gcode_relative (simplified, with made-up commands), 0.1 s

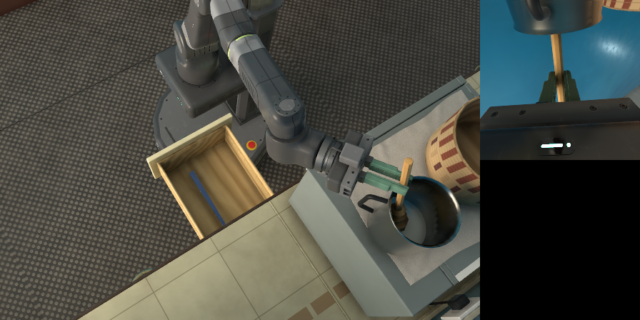R 52 729 685, -48 84 23, -87 -50 0, 12. Camera 442 741 1385, -23 -26 -94, -84 54 5

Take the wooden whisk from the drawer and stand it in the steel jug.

G91 G1 X0.0 Y0.0 Z0.1 A-0.3 B-0.2 C0.0 S0.0
